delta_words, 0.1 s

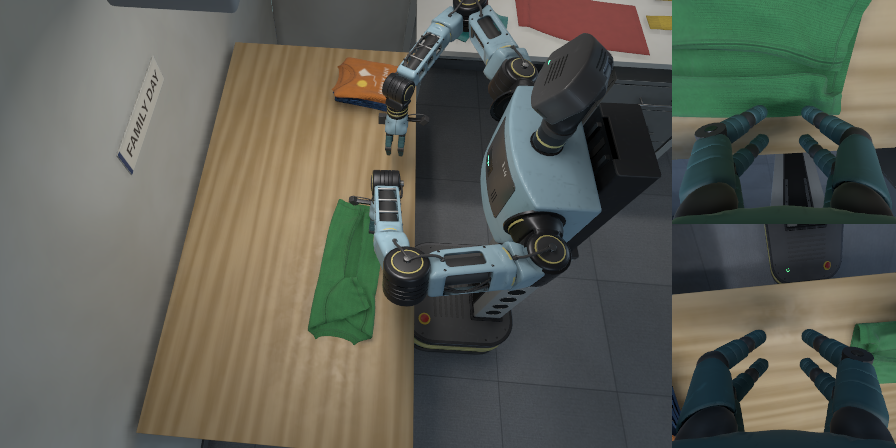R 184 1147 834, 8 99 -13, -17 -11 -98, 36, tips 18 -26 131, 19 26 131, -19 26 131, -19 -26 131. L 127 1184 585, 2 100 -1, 17 0 99, 35, tips 19 26 131, 19 -25 131, -19 -25 131, -19 26 132. Base. Camera 2039, 0 90 44, 100 0 0

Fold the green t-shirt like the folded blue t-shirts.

R up 9 away 14 tipnear 1 tipleft 3 open 2t500498500i500501500m500501500r500499500 L left 23 down 11 away 30 tipleft 2 close 1t500499500i500500500m500500500r500500500
